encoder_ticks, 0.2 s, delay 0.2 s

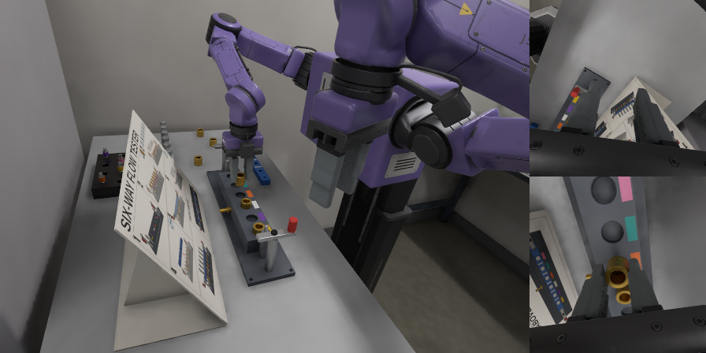R joints 111 32 68 123 -55 -86 26, 365 -58 106, 0 -1 -100, -100 9 0, 27. L joints 157 70 51 112 -12 -134 17, 400 332 330, 0 0 -100, 95 31 0, 41. Torso joints 763. Base. Camera 631 573 534, -40 -75 -53, -90 42 10
3315,2410,2825,3453,1425,1071,2348,27,3832,2843,2632,3324,1911,521,2239,41,763,0,0,2048

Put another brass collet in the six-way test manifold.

3288,2376,2820,3432,1390,1096,2359,0,3831,2845,2632,3324,1911,521,2238,41,763,0,0,2048
